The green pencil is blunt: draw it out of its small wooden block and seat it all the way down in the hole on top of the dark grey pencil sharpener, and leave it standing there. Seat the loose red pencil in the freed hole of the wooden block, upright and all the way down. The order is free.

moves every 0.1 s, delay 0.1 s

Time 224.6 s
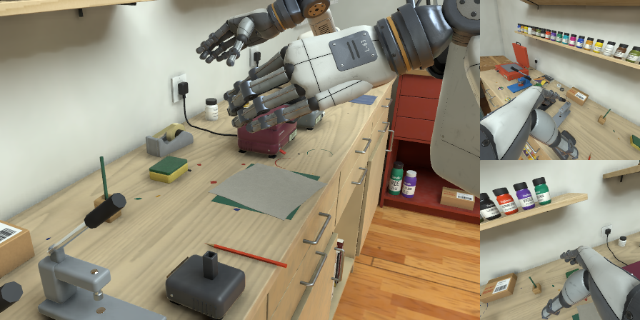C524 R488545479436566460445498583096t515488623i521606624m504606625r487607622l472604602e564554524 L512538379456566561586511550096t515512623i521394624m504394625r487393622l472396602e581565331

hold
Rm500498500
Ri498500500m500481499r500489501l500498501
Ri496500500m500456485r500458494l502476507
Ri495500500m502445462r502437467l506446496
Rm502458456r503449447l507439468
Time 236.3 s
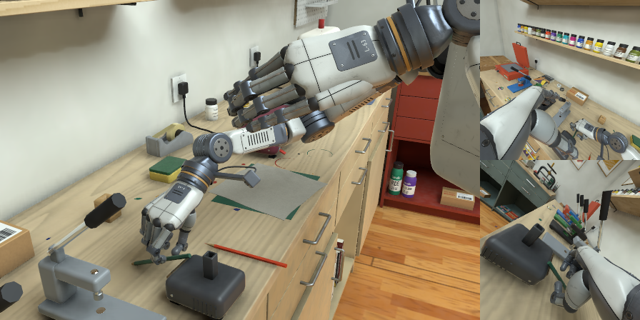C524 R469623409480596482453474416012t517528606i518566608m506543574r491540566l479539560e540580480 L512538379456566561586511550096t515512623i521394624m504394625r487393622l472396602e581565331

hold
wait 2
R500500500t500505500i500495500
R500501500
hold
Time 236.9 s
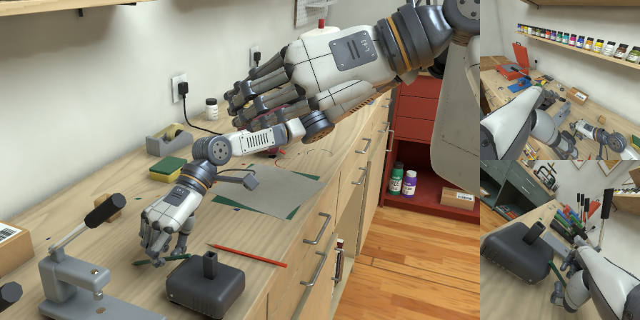C524 R469624409479596482453474416010t517529607i518565608m506543574r491540566l479539560e540580479 L512538379456566561586511550096t515512623i521394624m504394625r487393622l472396602e581565331

Ri501495500
Rt500501500i500495500
Rt500502500i500495500
Rt500503500i500495500
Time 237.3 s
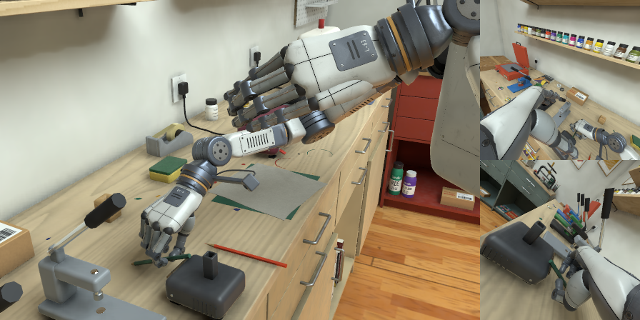C524 R469624409479596482453474416003t517533607i518559608m506543574r491540566l479539560e540580479 L512538379456566561586511550096t515512623i521394624m504394625r487393622l472396602e581565331

Rt501503500i501495500
Rt501503500i501495500
Rt500499499i500499499
Rt500500498i500498497m500500498r499500498l500500498
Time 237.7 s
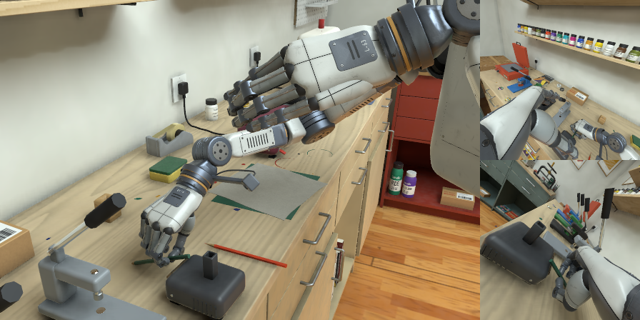C524 R469624409479596482453474416000t518536607i519554609m506543574r491540566l479539560e540580479 L512538379456566561586511550096t515512623i521394624m504394625r487393622l472396602e581565331

Rt500501498m500500497r500500497
Rt500503499i500497499m500500497l501500497
Rm500500497r500500497
Rl500501498
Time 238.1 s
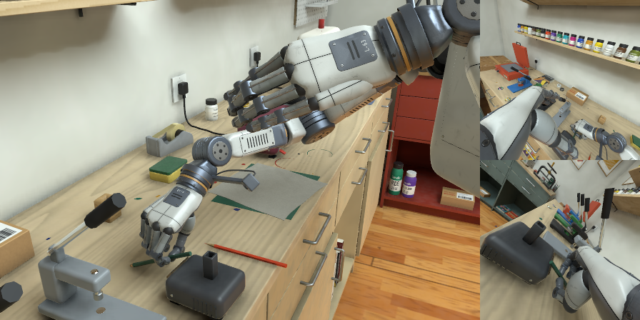C524 R469624409479596482453474416000t517535606i519554608m506543571r490540564l479539557e540580479 L512538379456566561586511550096t515512623i521394624m504394625r487393622l472396602e581565331

Rr500501498
Rm500501499l500501499
R500496500
R500492500
R500485500
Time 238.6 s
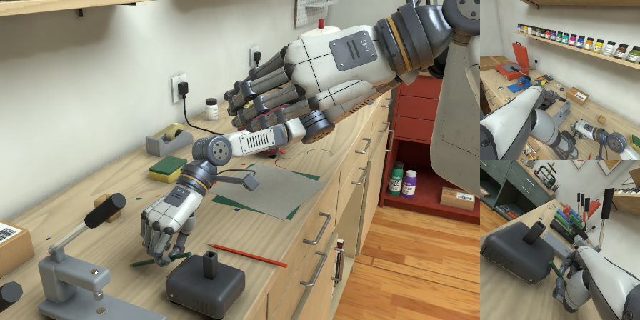C524 R469624409480596482453474416000t517535606i519553608m506544569r491541561l479540555e540580480 L512538379456566561586511550096t515512623i521394624m504394625r487393622l472396602e581565331

R501480500
R501473500499500498500
R502466499498501496500
R506460496495502492500
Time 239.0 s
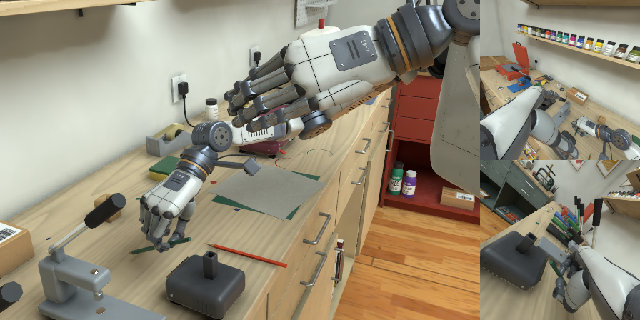C524 R469615409480596482452474416000t517535606i519553608m506544568r491541561l479540555e539577481 L512538379456566561586511550096t515512623i521394624m504394625r487393622l472396602e581565331

R510458493492504487500
R512464491489506482500
R513474490488506480500
R514481489487506479500
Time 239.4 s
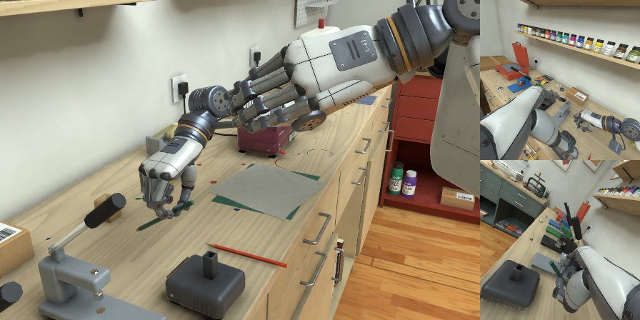C524 R473598406496596471442474423000t517535606i519553608m506544568r491541561l479540555e536573482 L512538379456566561586511550096t515512623i521394624m504394625r487393622l472396602e581565331

R514484488486507479500
R515485488487507479500
R515485489487507478500
R514486489487507478500
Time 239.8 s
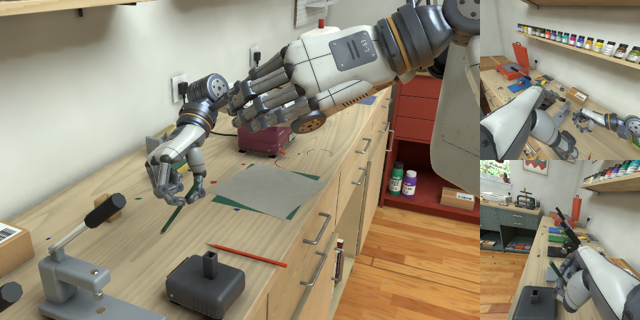C524 R480590400520585452427480434000t517535606i519553608m506544568r491541561l479540555e536574480 L512538379456566561586511550096t515512623i521394624m504394625r487393622l472396602e581565331

R514486489487506479500
R515486489487506480500
R514489490488507481500
R510497493491505486500
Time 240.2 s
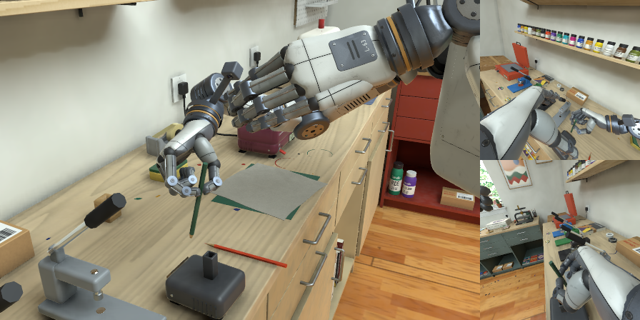C524 R487583394538564434416494446000t517535606i519553608m506544568r491541561l479540555e538577479 L512538379456566561586511550096t515512623i521394624m504394625r487393622l472396602e581565331

R505505496495502493500e505505502
R501507498
R500504499500500499500
hold
